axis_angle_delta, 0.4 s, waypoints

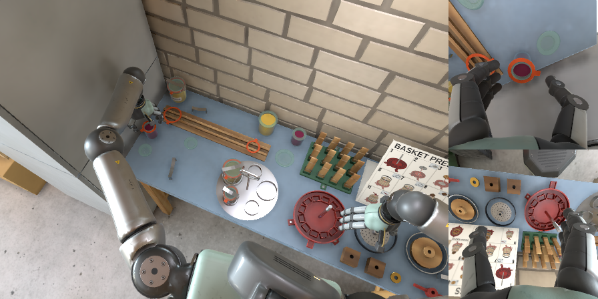R 351 -290 267, -1 0 -100, 0 100 0, 126, tips 0 -75 145, 23 74 147, 0 74 147, -23 74 147. L 601 542 112, 0 0 -100, -75 66 0, 79, tips 0 49 145, 23 -48 147, 0 -48 147, -23 -47 147. Base. Camera 50 68 1291, 40 11 -91, 24 -97 -1

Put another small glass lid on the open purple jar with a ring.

right position: 0.0 0.0 0.0
left position: -1.4 0.1 0.1; rotation: -0.10 0.95 0.30 0.1; gripper: 7.4; thumb: 0.0 -0.3 0.0; index: 0.0 0.1 0.0; middle: 0.0 0.1 0.0; ring: 0.0 0.1 0.0
base: 0.0 0.0 0.0
